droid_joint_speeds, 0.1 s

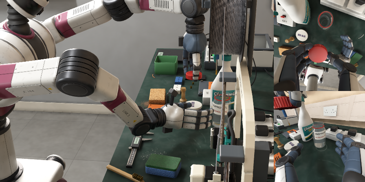R joints 136 13 37 97 -33 46 65, 790 37 847, 76 64 -15, 64 -77 0, 94, tips 0 -57 145, 23 55 147, 0 55 147, -23 55 147. L joints 142 7 64 44 -57 -92 134, 773 105 956, 0 0 -100, 20 -98 0, 47, tips 0 29 144, 23 -26 145, 0 -35 147, -23 -26 146. Torso joints 61. Camera 834 -1241 1496, -17 90 -41, 98 17 -4

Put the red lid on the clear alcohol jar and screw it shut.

[-0.01, 0.00, 0.00, -0.01, 0.00, -0.01, 0.01, 0.25, 0.000, 0.000, 0.000, 0.000, 0.000, 0.000, 0.000, 0.000, 0.000, 0.000, 0.000, 0.000, 0.02, 0.12, -0.04, 0.08, 0.04, 0.04, 0.14, 0.75, 0.000, 0.000, 0.000, 0.000, 0.000, 0.000, 0.000, 0.000, 0.000, 0.000, 0.000, 0.000, 0.000]
